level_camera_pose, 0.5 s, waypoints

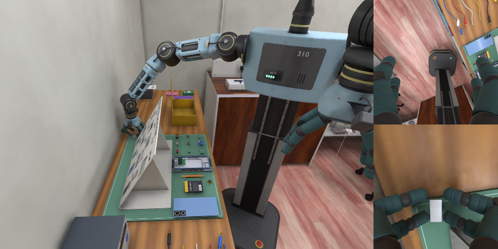R -278 665 928, 1 99 14, 100 0 -10, 18, tips 19 -17 109, 19 17 109, -19 17 109, -19 -17 109. L 265 245 290, 0 100 0, -89 0 46, 112, tips 19 66 131, 19 -66 131, -19 -66 131, -19 66 131. Base. Camera 676, 1 54 84, 100 -2 0
R430666482501599514600500490018t500500500i500500500m500500500r500500500 L566561322500600500411500546112t500500500i500500500m500500500r500500500 B500500500

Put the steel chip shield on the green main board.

R430669482501599514600500490018m500500499r500500499
